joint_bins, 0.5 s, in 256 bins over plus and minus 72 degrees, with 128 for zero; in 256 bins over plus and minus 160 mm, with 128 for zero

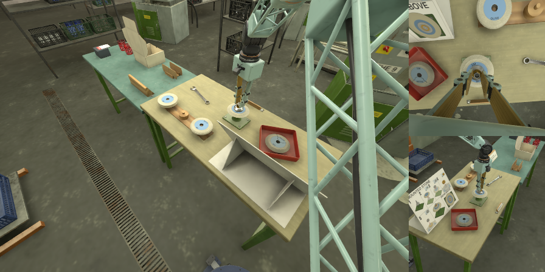R joints -45 48 78 0 54 58, 685 646 144, 0 0 -100, 23 97 0, 28. Torso joints 160. Camera 33 264 725, 45 46 -77, 71 -70 0

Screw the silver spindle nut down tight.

128 128 129 128 127 49 41 128
